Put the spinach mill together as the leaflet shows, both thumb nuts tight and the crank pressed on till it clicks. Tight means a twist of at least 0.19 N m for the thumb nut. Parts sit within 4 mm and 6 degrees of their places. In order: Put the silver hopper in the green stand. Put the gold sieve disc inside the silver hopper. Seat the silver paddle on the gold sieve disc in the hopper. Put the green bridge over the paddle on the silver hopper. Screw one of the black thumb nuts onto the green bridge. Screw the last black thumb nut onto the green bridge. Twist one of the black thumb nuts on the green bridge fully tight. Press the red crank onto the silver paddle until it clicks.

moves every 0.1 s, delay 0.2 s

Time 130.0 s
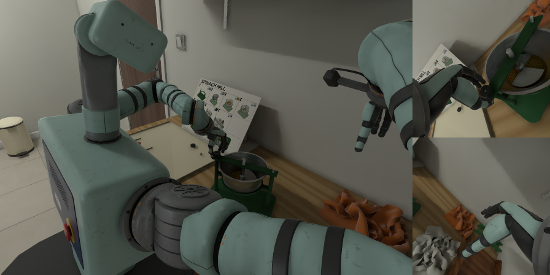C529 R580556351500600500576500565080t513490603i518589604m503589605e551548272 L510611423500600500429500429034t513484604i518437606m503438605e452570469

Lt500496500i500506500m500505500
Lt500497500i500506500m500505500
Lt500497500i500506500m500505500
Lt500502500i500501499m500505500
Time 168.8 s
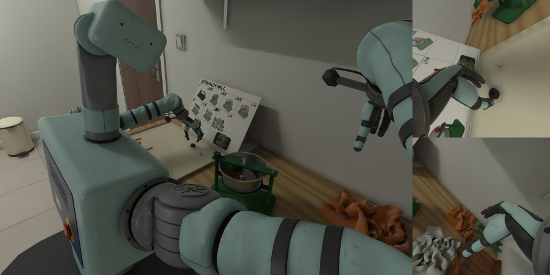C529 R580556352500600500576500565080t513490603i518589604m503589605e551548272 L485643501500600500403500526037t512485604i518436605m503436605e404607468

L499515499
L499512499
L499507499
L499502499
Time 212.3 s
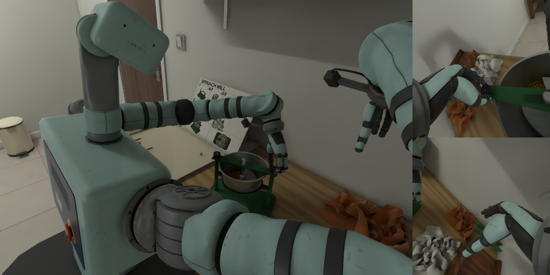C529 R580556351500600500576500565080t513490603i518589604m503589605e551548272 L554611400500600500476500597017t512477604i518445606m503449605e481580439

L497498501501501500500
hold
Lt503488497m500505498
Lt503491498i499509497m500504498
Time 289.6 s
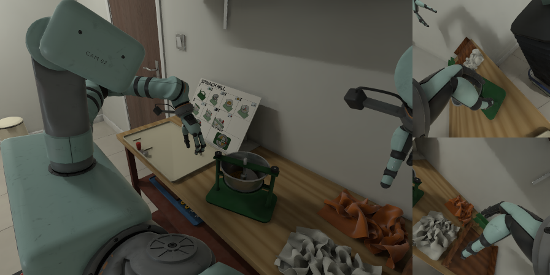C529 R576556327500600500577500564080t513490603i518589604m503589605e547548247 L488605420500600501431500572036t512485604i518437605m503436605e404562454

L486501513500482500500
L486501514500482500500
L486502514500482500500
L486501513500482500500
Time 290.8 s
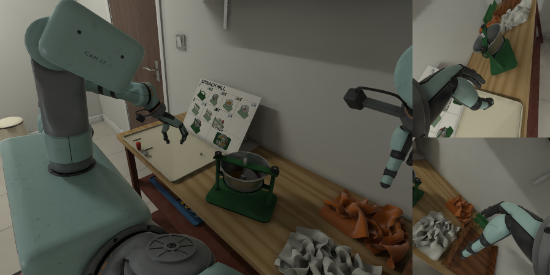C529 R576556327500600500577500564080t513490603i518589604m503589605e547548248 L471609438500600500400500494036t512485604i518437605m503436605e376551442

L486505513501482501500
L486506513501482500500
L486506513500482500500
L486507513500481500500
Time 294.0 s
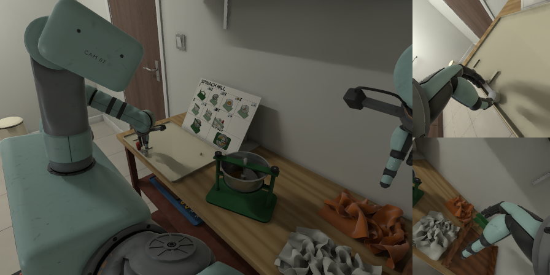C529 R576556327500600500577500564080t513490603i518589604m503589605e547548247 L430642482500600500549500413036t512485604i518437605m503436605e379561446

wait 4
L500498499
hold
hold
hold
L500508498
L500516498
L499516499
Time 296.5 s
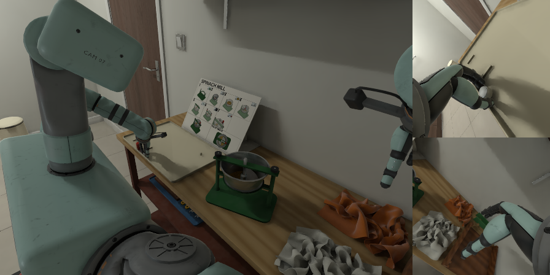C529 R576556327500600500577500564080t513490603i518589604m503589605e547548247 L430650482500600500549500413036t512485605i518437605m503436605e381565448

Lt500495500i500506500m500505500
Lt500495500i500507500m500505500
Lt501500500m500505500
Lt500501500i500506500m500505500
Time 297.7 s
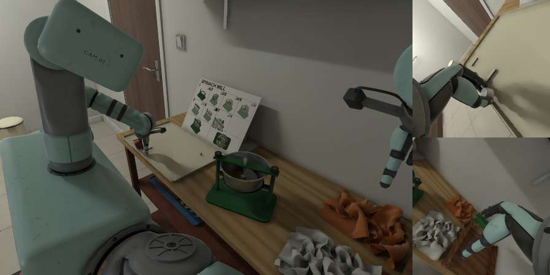C529 R576556327500600500577500564080t513490603i518589604m503589605e547548247 L430644482500600500549500413019t512482605i518450606m503451607e379562446

hold
Lt503478493i496515494
Lt503482495i501514495m500508497
Lt501482495m500507497
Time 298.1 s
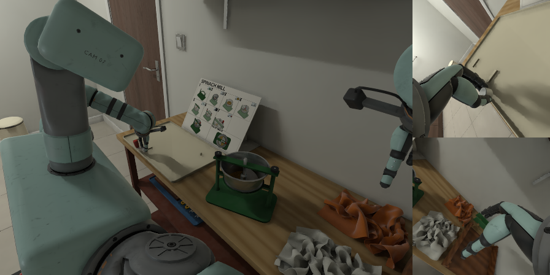C529 R576556327500600500577500564080t513490603i518589604m503589605e547548247 L430643482500600500548500413015t512478604i516452606m504449605e379561446

hold
Li499512495
hold
L500497499
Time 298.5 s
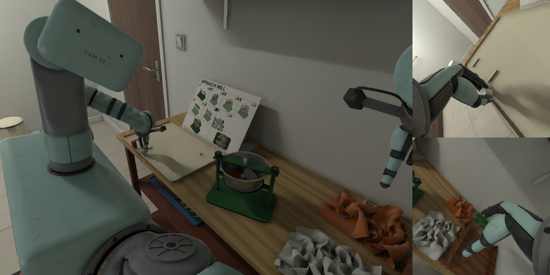C529 R576556327500600500577500564080t513490603i518589604m503589605e547548247 L430643482500600500549500413015t513479605i518453606m503450605e379561446

L506495497500504500500
L512492495500509501500
L516489493500512501500
L519487492500514501500
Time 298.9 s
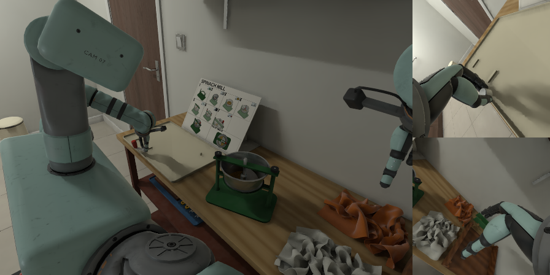C529 R576556327500600500577500564080t513490603i518589604m503589605e547548247 L432642481500600500546500411015t512479605i517453606m503450605e379561446

L521486491500516501500
L521487491500516500500
L521487491500516500500
L521487491500515501500
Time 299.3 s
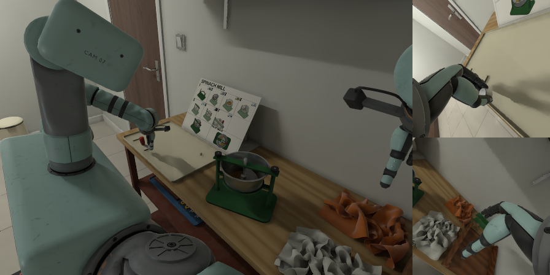C529 R576556327500600500577500564080t513490603i518589604m503589605e547548247 L440637478498600500526501404015t512479605i517453606m503450605e380561447

L520487491501515501500
L520487491501516500500
L521486491500516500500
L521486491500515500500
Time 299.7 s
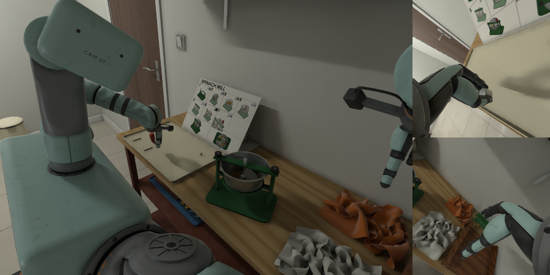C529 R576556327500600500577500564080t513490603i518589604m503589605e547548247 L449632474497600501503501400015t512479605i517453606m503450605e382560447

L520487491501515500500
L520487491501516500500
L521487491500516500500e508496502
L520487491500515500500e509498503
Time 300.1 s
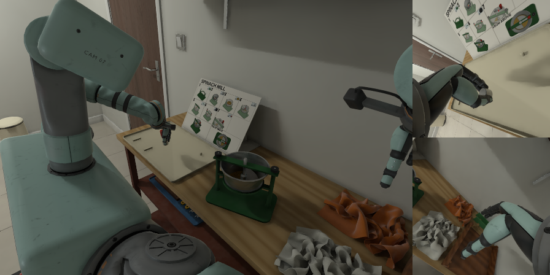C529 R576556327500600500577500564080t513490603i518589604m503589605e547548247 L459627471497600503478502402015t512479605i517453606m503450605e384560448

L520486491501515500500t500481495i500511496e507502503
L520486491501516500500e507501503
L520488491501516500500t501480494e509501503
L520487491501515500500t501481494i498509496
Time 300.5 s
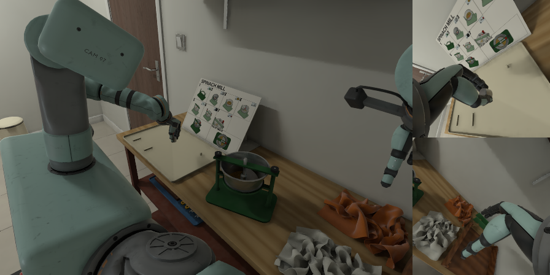C529 R576555327500600500577500564080t513490603i518589604m503589605e547547247 L469621467497600505456503410015t512479605i518453606m503450605e386559449

L520488490501515500500m501508496
L520488490501516500500t502479494i498511496m501509496
L519488489500516500500t502482495i499511496
L518489488500515500500m500509496
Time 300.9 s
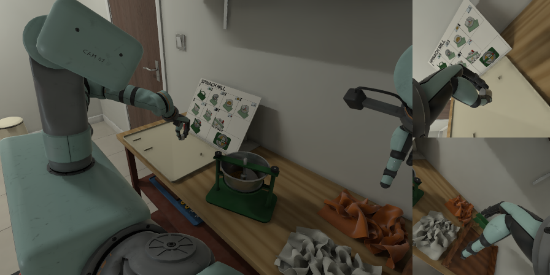C529 R576556327500600500577500564080t513490603i518589604m503589605e547548247 L478617463497600507435503424014t511478604i518454606m503449605e390560451

L517489488501515499500i499510496
L517490487501516499500t503482495
L517491487501516500500
L517492486501515500500
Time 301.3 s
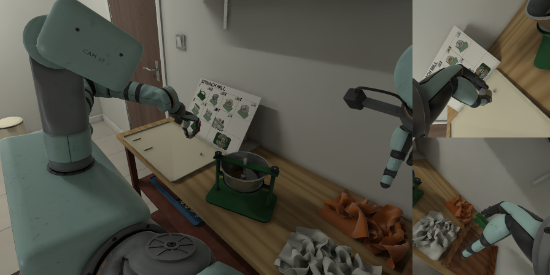C529 R576556327500600500577500564080t513490603i518589604m503589605e547548247 L487612458499600508419504442015t511478605i518454606m503449605e394560452

L516492486501515499500
L515492485500516499500
L515493484501515499500
L515494483501515499500
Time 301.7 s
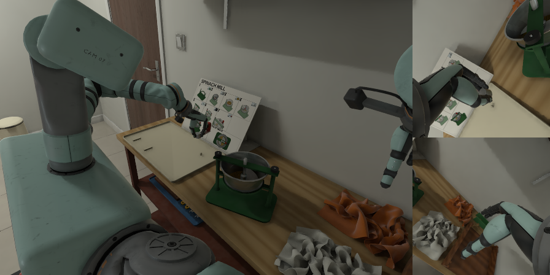C529 R576556327500600500577500564080t513490603i518589604m503589605e547548247 L495609452501600510407504463014t512479605i518454606m503449605e399561453

L514494483501516500500
L514494483501516500500
L514495483500515499500
L514495483500515499500
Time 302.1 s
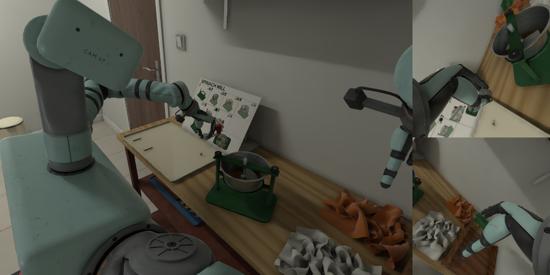C529 R576556327500600500577500564080t513490603i518589604m503589605e547548247 L502607445503599511401505487014t512479605i518454606m503449605e405563454

L513495483501515499500
L513495482501516499500
L514495482500516499500
L514494483500515499500
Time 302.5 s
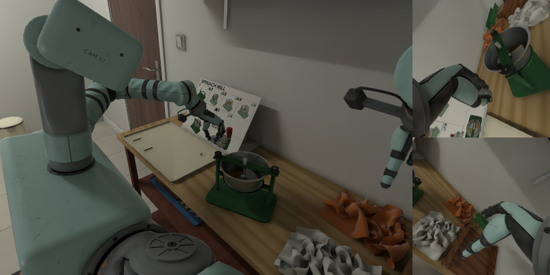C529 R576556327500600500577500564080t513490603i518589604m503589605e547548247 L508605437507599510401506510014t512479605i518454606m503449605e411565454

L514494483500515499500e520501499
L514495483501515499500
L513495483501515499500
L513494483500516499500
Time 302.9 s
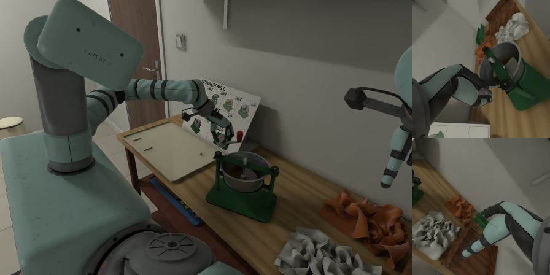C529 R576556327500600500577500564080t513490603i518589604m503589605e547548247 L515604430510599509406506534014t512479605i518454606m503449605e419566454

L514494483500516498500t502480494
L514495483500515498500t502478493i499512495m501510496
L513496482500515499500t503476492i499514494m501510495
L513496483500515499500t503475491m501511495
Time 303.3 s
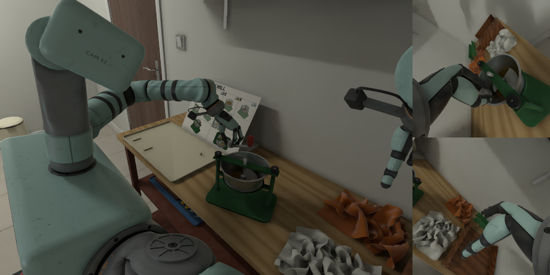C529 R576556327500600500577500564080t513490603i518589604m503589605e547548247 L522602422513599507417507556014t512478605i518454606m503449605e428568453

L513497484500515498500
L512499485500514498500
L508503489500510499500
L504505493501505500500
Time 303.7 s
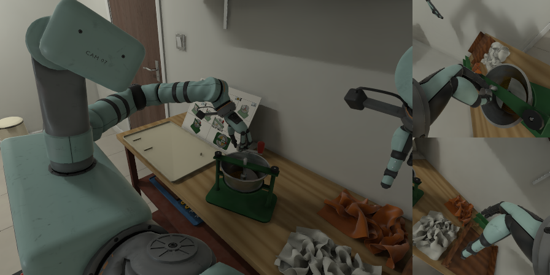C529 R576556327500600500577500564080t513490603i518589604m503589605e547548247 L529601414516599503433508574013t512478604i520455606m504449606e438571450

L501503497501502500500t503479493i497511495
L499500499500501499500t502483494i497508496m500509495
hold
Lt502482495
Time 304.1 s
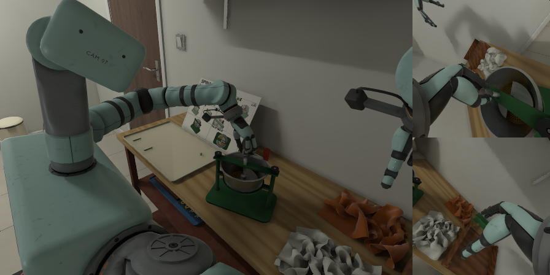C529 R576556327500600500577500564080t513490603i518589604m503589605e547548247 L532603411516599502441508580013t512478604i520455606m504449606e443573448

L499499500500500500500
hold
hold
hold
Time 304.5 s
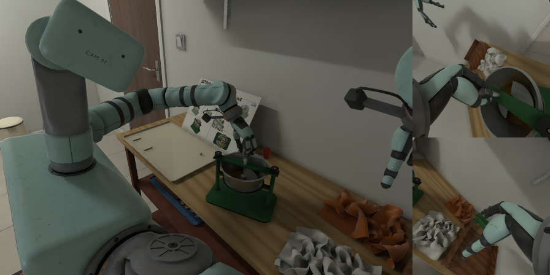C529 R576556327500600500577500564080t513490603i518589604m503589605e547548247 L532603411517599502441508581014t513478604i519454605m503450605e443573448

hold
L498498500
L497498501
hold
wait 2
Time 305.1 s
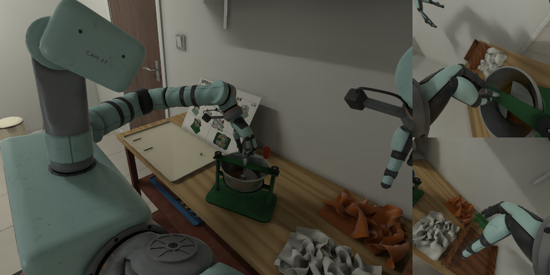C529 R576556327500600500577500564080t513490603i518589604m503589605e547548247 L532603411517599502441508581014t513478605i519454605m503450605e443573448

L499500498500503502500
L499501497500505503500
L500501498499504503500
L500501498499504503500
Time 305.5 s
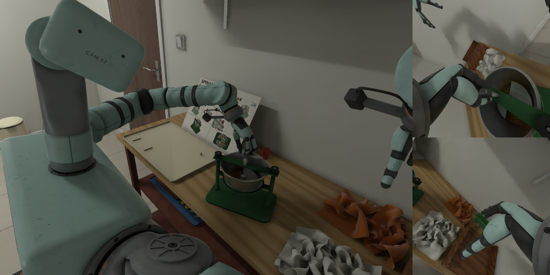C529 R576556327500600500577500564080t513490603i518589604m503589605e547548247 L532603411515599502444507582014t513478605i519454605m503450605e444573448

hold
hold
L498499500501500500500
hold
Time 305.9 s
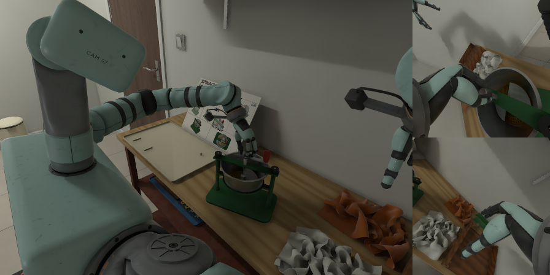C529 R576556327500600500577500564080t513490603i518589604m503589605e547548247 L532604410512599500447506585014t513478605i519454605m503450605e447574447

hold
Lt500482494
hold
hold
L498500499
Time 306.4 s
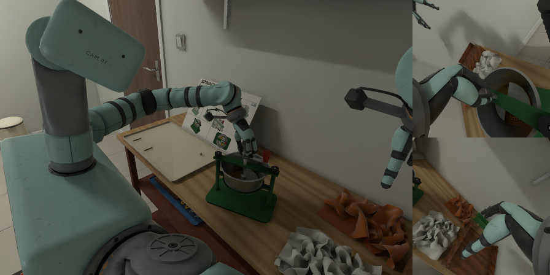C529 R576556327500600500577500564080t513490603i518589604m503589605e547548247 L532605410511599501447505585014t513478605i519454605m503450605e447573446

L499502499
L499502499
L499502499
L498502500
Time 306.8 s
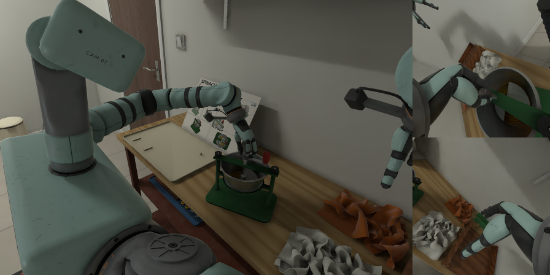C529 R576556327500600500577500564080t513490603i518589604m503589605e547548247 L532605410511599501447505585014t512478604i519454605m503449605e447574446

L498502500
hold
L499500500
hold
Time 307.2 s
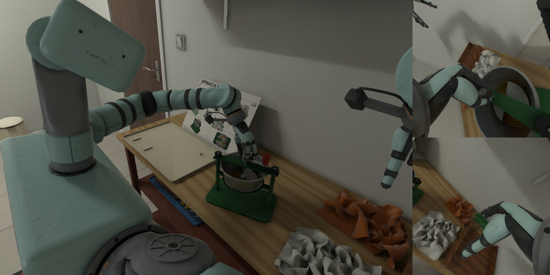C529 R576556327500600500577500564080t513490603i518589604m503589605e547548247 L532607410511599501447505585014t512478604i519454605m503449605e447575446

hold
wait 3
Lt502477492i498512495m501511495
Lt502476492
L498500500i498513495
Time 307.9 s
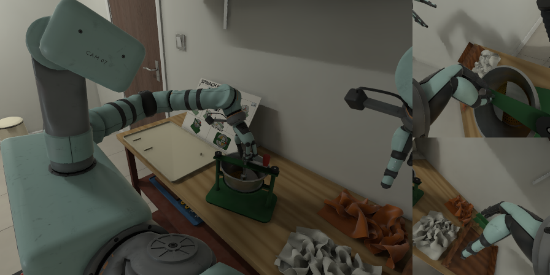C529 R576556327500600500577500564080t513490603i518589604m503589605e547548247 L532607410511599501447505585014t512478604i519454605m503449605e447575446

L498502500
L498502500
L499502500
L499503500
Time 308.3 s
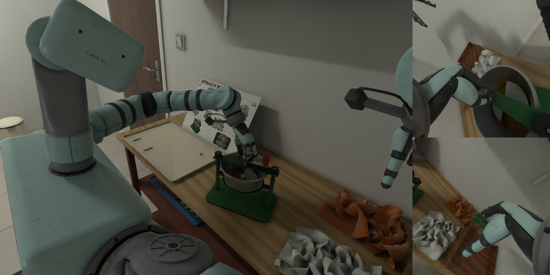C529 R576556327500600500577500564080t513490603i518589604m503589605e547548247 L532608410511599501447505585014t512478604i517453606m503450605e446576446

L498503500
L498503500t503473490i500515493m501512494
L499504500t503470488i500517492m501513494
L500504500t504467486i499519491m501514493
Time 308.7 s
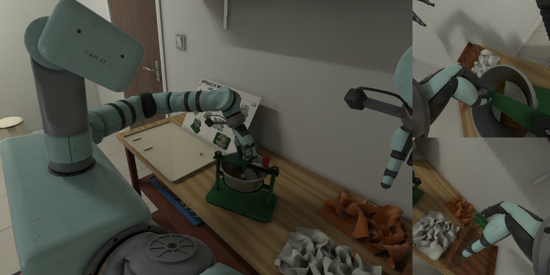C529 R576556326500600500577500564080t513490603i518589604m503589605e547548247 L532609410512599501447505585014t512478604i517454606m503450605e446576446

Lt504467485i498517491
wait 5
L499500500t503471488i498515493m502513493
L499497500t503474490i499513495m502512494
L499494500t502476491i498511495
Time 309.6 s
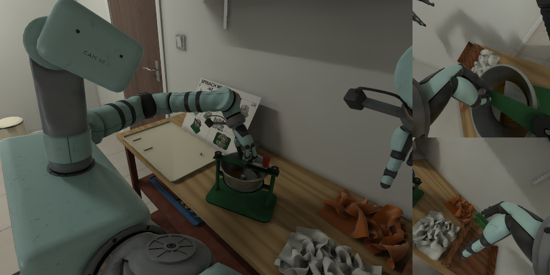C529 R576556327500600500577500564080t513490603i518589604m503589605e547548247 L532610410512599501447505585013t512477604i518455605m502450605e447577446

L499492499t502478492i496504498m501512494
L499493499t502479493m500513494
L499495499t502480493i497505498
L499496499t502481494i498505498
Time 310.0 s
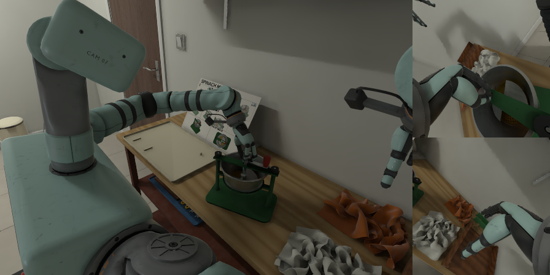C529 R576556327500600500577500564080t513490603i518589604m503589605e547548247 L532608410511599501447505585011t512476604i520458604m504448605e446576446

hold
hold
Lt502482494m502513493
hold
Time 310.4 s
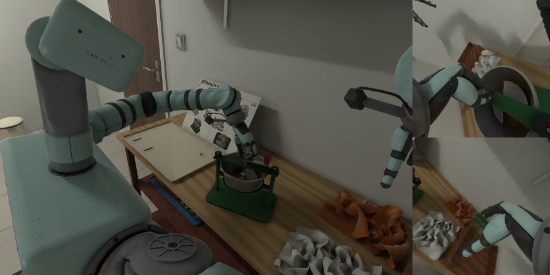C529 R576556327500600500577500564080t513490603i518589604m503589605e547548247 L532607410511599501447505585011t512476604i518456605m502448606e447575446

hold
hold
L498500500499502499500
L497502501499505499500
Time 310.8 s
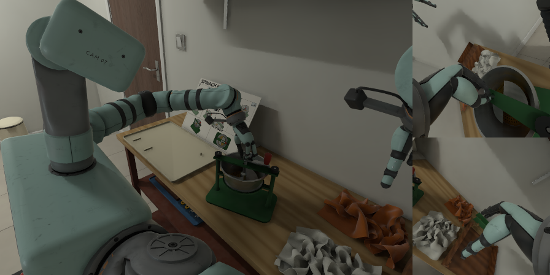C529 R576556327500600500577500564080t513490603i518589604m503589605e547548247 L532607410511599501447505585011t512476604i518456605m503448606e447575446

L497503501499505499500t501485496i499504499
L497503501498504499500t501488497i499503499m501511494
L497501501499503499500
hold
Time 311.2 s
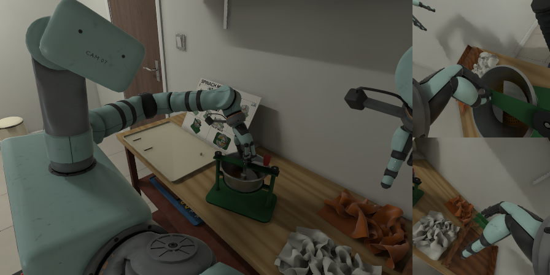C529 R576556327500600500577500564080t513490603i518589604m503589605e547548247 L531609410512599499452507587012t512476604i518456605m503448606e447577446

L498499501t501485496i500504499m500511495
Lt502483495i500505498m500512494
Lt502481494i499506497
Lt502482494i499506497m501513493
hold
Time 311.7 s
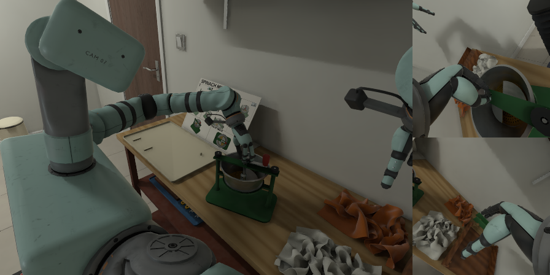C529 R576556326500600500577500564080t513490603i518589604m503589605e547548247 L531609410513599498454508589011t512476604i518457605m503448605e446578446

hold
Lt501491498i500503499m500507497
Lt499500500i499500500m499500500
Lt500501500i500499500m499499500
Lt500502500i500498500m500499500
Lt500502500i500498500m500499500
Lt500503500i500497500m500498500
L499499500t500508500i500485500m500492499
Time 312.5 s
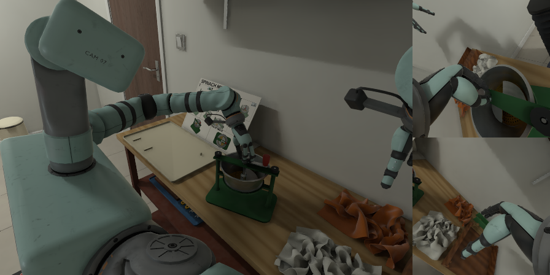C529 R576556326500600500577500564080t513490603i518589604m503589605e547548247 L531609410513599498454508589015t512478604i518455605m503446606e446578446

Lt501512500i500480500m500487499
Lt501510500i499475499m500487499
Lt501505500i500487500m500493500
Li500496500
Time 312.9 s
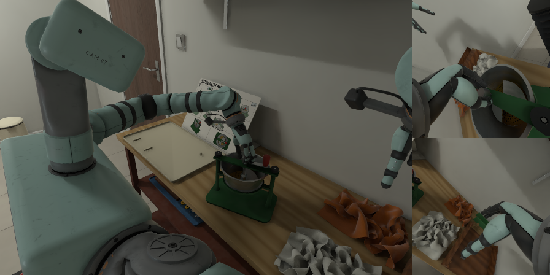C529 R576556327500600500577500564080t513490603i518589604m503589605e547548247 L531609411513599498454508589031t512484604i518443605m503439605e446578446

hold
L498493500
L498482500i500501500
L497474499
